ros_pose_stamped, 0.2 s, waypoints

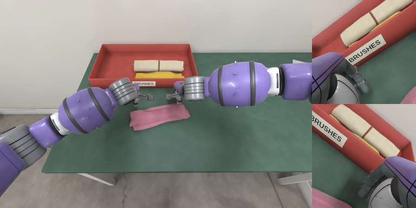R 532 -100 42, 2 0 -100, 100 7 2, 23, tips 15 28 124, 21 66 125, 4 66 125, -13 66 122. L 520 91 41, 1 0 -100, -100 -7 -1, 23, tips 15 -28 124, 21 -66 125, 4 -66 125, -13 -66 122. Base. Head 0 54. Camera 141 0 549, 59 0 -81, 0 -100 0
right_pose: {position: {x: 0.5324, y: -0.0998, z: 0.0417}, orientation: {x: 0.682, y: 0.731, z: 0.004, w: 0.007}}
right_gripper: {position: 0.0227}
right_thumb: {thumb_x: 0.0149, thumb_y: 0.0279, thumb_z: 0.1243}
right_index: {index_x: 0.0212, index_y: 0.0657, index_z: 0.1251}
right_middle: {middle_x: 0.0038, middle_y: 0.0655, middle_z: 0.1253}
right_ring: {ring_x: -0.0126, ring_y: 0.0656, ring_z: 0.1215}
left_pose: {position: {x: 0.5196, y: 0.0911, z: 0.0413}, orientation: {x: -0.731, y: 0.683, z: -0.003, w: 0.005}}
left_gripper: {position: 0.0233}
left_thumb: {thumb_x: 0.0152, thumb_y: -0.0277, thumb_z: 0.1240}
left_index: {index_x: 0.0211, index_y: -0.0659, index_z: 0.1251}
left_middle: {middle_x: 0.0041, middle_y: -0.0661, middle_z: 0.1248}
left_ring: {ring_x: -0.0127, ring_y: -0.0658, ring_z: 0.1219}
base: {forward: 0.0000, left: 0.0000, turn_left: 0.000}
head: {pan: 0.001, tilt: 0.944}

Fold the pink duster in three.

right_pose: {position: {x: 0.5261, y: -0.1008, z: 0.0597}, orientation: {x: 0.682, y: 0.731, z: -0.002, w: 0.001}}
right_gripper: {position: 0.0226}
right_thumb: {thumb_x: 0.0153, thumb_y: 0.0280, thumb_z: 0.1239}
right_index: {index_x: 0.0212, index_y: 0.0656, index_z: 0.1251}
right_ring: {ring_x: -0.0126, ring_y: 0.0655, ring_z: 0.1215}
left_pose: {position: {x: 0.5134, y: 0.0901, z: 0.0593}, orientation: {x: -0.730, y: 0.683, z: 0.001, w: 0.002}}
left_gripper: {position: 0.0232}
left_thumb: {thumb_x: 0.0146, thumb_y: -0.0277, thumb_z: 0.1236}
left_index: {index_x: 0.0211, index_y: -0.0657, index_z: 0.1250}
left_middle: {middle_x: 0.0041, middle_y: -0.0659, middle_z: 0.1247}
left_ring: {ring_x: -0.0126, ring_y: -0.0654, ring_z: 0.1219}
base: {forward: 0.0001, left: 0.0000, turn_left: 0.000}
head: {pan: -0.001, tilt: 0.944}
